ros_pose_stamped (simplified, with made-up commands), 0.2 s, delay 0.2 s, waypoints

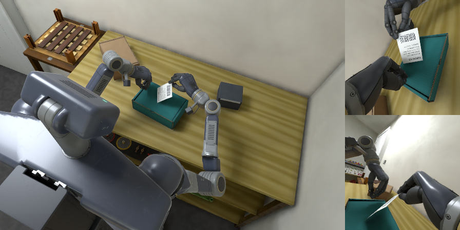R 565 -35 180, 18 80 -58, 44 46 77, 0, tips 12 42 124, 21 48 125, 4 49 126, -13 47 122, -27 49 109. L 529 87 111, 4 -4 -100, -70 71 -5, 0, tips 14 -42 123, 22 -50 125, 4 -50 125, -12 -51 122, -28 -53 110. Base. Camera -114 -290 1053, 50 17 -85, 42 -91 7
right_pose: {position: {x: 0.5649, y: -0.0347, z: 0.1805}, orientation: {x: -0.242, y: -0.855, z: -0.459, w: 0.025}}
right_gripper: {position: 0.0000}
right_thumb: {thumb_x: 0.0122, thumb_y: 0.0416, thumb_z: 0.1241}
right_index: {index_x: 0.0211, index_y: 0.0476, index_z: 0.1248}
right_middle: {middle_x: 0.0040, middle_y: 0.0487, middle_z: 0.1263}
right_ring: {ring_x: -0.0125, ring_y: 0.0466, ring_z: 0.1217}
right_little: {little_x: -0.0274, little_y: 0.0487, little_z: 0.1092}
left_pose: {position: {x: 0.5287, y: 0.0872, z: 0.1108}, orientation: {x: -0.379, y: 0.925, z: -0.023, w: 0.010}}
left_gripper: {position: 0.0000}
left_thumb: {thumb_x: 0.0137, thumb_y: -0.0419, thumb_z: 0.1229}
left_index: {index_x: 0.0216, index_y: -0.0504, index_z: 0.1254}
left_middle: {middle_x: 0.0039, middle_y: -0.0497, middle_z: 0.1250}
left_ring: {ring_x: -0.0121, ring_y: -0.0506, ring_z: 0.1216}
left_little: {little_x: -0.0279, little_y: -0.0531, little_z: 0.1096}
base: {forward: 0.0000, left: 0.0000, turn_left: 0.000}

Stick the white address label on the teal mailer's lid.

right_pose: {position: {x: 0.5607, y: -0.0324, z: 0.1787}, orientation: {x: -0.299, y: -0.839, z: -0.454, w: 0.016}}
right_gripper: {position: 0.0001}
right_thumb: {thumb_x: 0.0162, thumb_y: 0.0536, thumb_z: 0.1201}
right_index: {index_x: 0.0207, index_y: 0.0408, index_z: 0.1218}
right_middle: {middle_x: 0.0044, middle_y: 0.0443, middle_z: 0.1242}
right_ring: {ring_x: -0.0125, ring_y: 0.0465, ring_z: 0.1217}
right_little: {little_x: -0.0274, little_y: 0.0494, little_z: 0.1091}
left_pose: {position: {x: 0.5273, y: 0.0891, z: 0.1122}, orientation: {x: -0.379, y: 0.925, z: -0.023, w: 0.009}}
left_thumb: {thumb_x: 0.0149, thumb_y: -0.0431, thumb_z: 0.1225}
left_index: {index_x: 0.0216, index_y: -0.0482, index_z: 0.1250}
left_middle: {middle_x: 0.0032, middle_y: -0.0495, middle_z: 0.1249}
left_ring: {ring_x: -0.0121, ring_y: -0.0505, ring_z: 0.1216}
left_little: {little_x: -0.0279, little_y: -0.0540, little_z: 0.1095}
base: {forward: -0.0003, left: 0.0003, turn_left: 0.000}
